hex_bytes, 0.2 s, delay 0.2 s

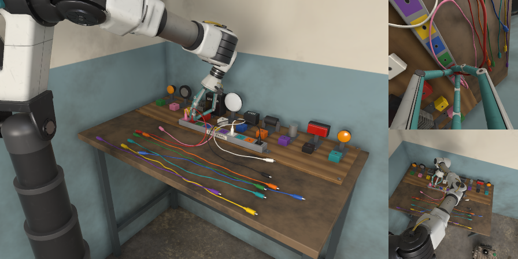R -7 552 1192, -45 89 -8, -89 -43 15, 7, tips 0 -6 196, 8 -7 197, 1 13 197. Base. Camera 608, -1 46 89, 100 1 0

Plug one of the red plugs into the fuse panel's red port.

8098277CC95178C7F9E0680080080080E8248087CC7D4803800800800
